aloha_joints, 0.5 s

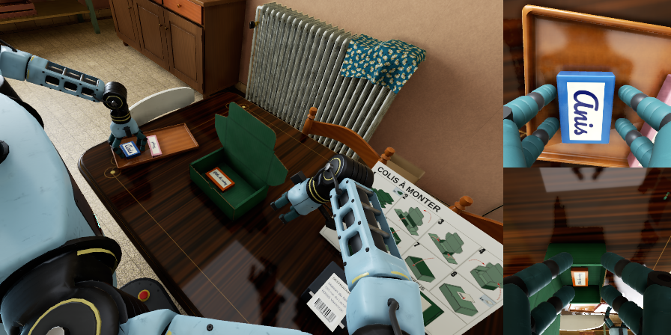R joints 100 56 -104 99 -65 68 35, 490 -176 190, 0 42 -91, -100 -2 -1, 25, tips 19 -21 131, 19 20 131, -19 21 131, -19 -21 131. L joints 97 93 -127 116 -105 63 22, 333 415 19, 0 0 -100, 100 -8 0, 57, tips 19 37 131, 19 -36 131, -19 -36 131, -19 37 131. Torso joints 671. Base. Camera 125 -350 715, 53 44 -72, 73 -67 13
[1.692, 1.625, -2.219, 2.028, -1.830, 1.107, 0.387, 0.51, 0.019, 0.037, 0.131, 0.019, -0.036, 0.131, -0.019, -0.036, 0.131, -0.019, 0.037, 0.131, 1.749, 0.983, -1.822, 1.723, -1.135, 1.180, 0.609, 0.22, 0.019, -0.021, 0.131, 0.019, 0.020, 0.131, -0.019, 0.021, 0.131, -0.019, -0.021, 0.131, 0.671, 0.000, 0.000, 0.000]

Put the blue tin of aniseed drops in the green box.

[1.691, 1.623, -2.220, 2.027, -1.830, 1.106, 0.387, 0.27, 0.019, 0.022, 0.129, 0.019, -0.017, 0.128, -0.019, -0.018, 0.128, -0.019, 0.018, 0.128, 1.750, 0.983, -1.822, 1.723, -1.135, 1.181, 0.609, 0.23, 0.019, -0.021, 0.131, 0.019, 0.021, 0.131, -0.019, 0.021, 0.131, -0.019, -0.020, 0.130, 0.671, 0.000, 0.000, 0.000]
